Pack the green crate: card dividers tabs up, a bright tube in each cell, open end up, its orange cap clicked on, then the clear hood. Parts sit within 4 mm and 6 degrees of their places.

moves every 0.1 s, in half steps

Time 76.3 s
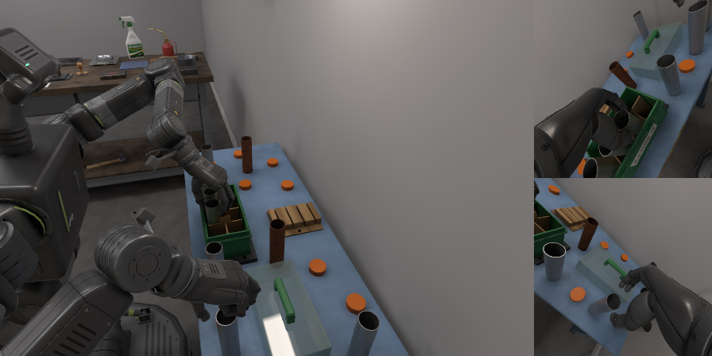C535 R488620329500600500591500542052t515513624i524580626m506580625r490541566l478539559e421595259 L471630407499600498403500526039t515479624i524426625m506426625r490457556l478459551e428572492

Li500498500r500502506l501502505
Lr500501504l501501504
Lr500501507
Ll501501503
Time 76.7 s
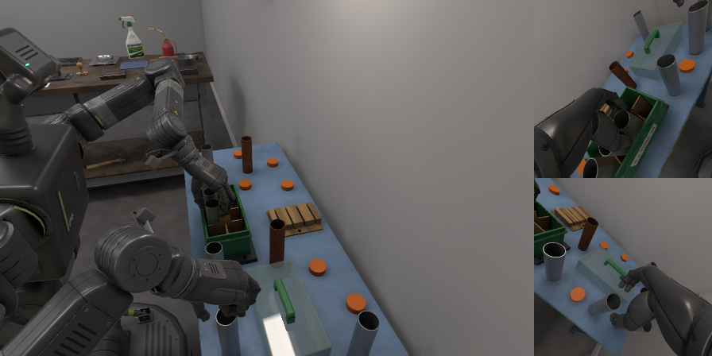C535 R488620329500600500591500542052t515513624i524580626m506580625r490541566l478539559e421595259 L471630407499600498403500526044t515483624i524423625m506424625r490459562l478460556e428572492

Lr500501503
Lr500500502l500501502
Lr500500501l500500502
hold
L496484503
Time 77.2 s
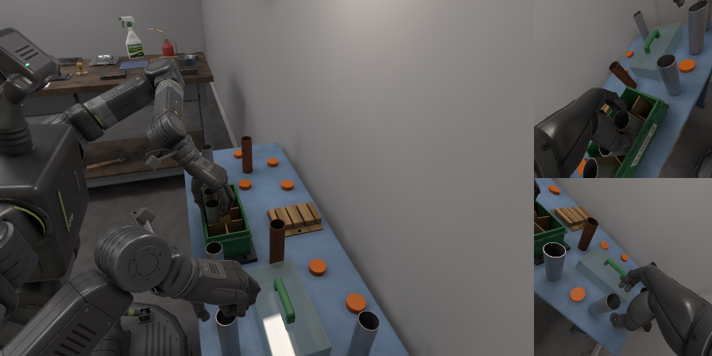C535 R488620329500600500591500542052t515513624i524580626m506580625r490541566l478539559e421595259 L471630407499600498403500526044t515483624i524423625m506424625r490460566l479461559e428572492

L496462503
L495442520
L487436549
L481448580t500504500i500497500m500496500
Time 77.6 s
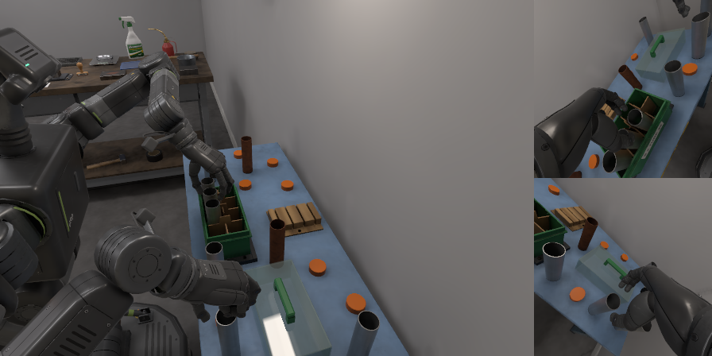C535 R488620329500600500591500542052t515513624i524580626m506580625r490541566l478539559e421595259 L470619413500600498403500526044t515483624i524423625m506424625r490460566l479461559e424568496

L477468598e422502573
L477482607
L474488608503500499500
L474490608
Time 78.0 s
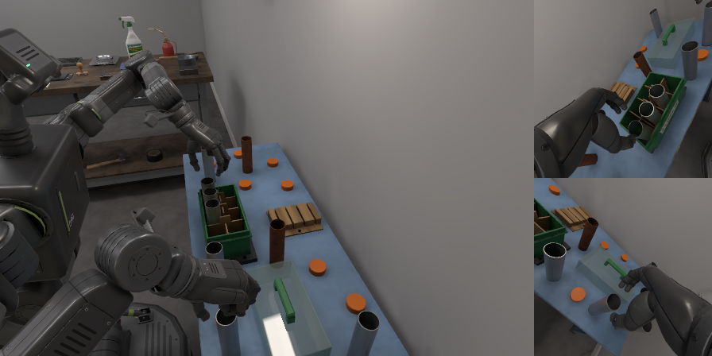C535 R488620329500600500591500542052t515513624i524580626m506580625r490541566l478539559e421595259 L466616434500600498403501526051t515486624i524421625m506420625r490460566l479461559e407571510

L473492609
L475492610e402532550
L476492608
L476490608502500501500
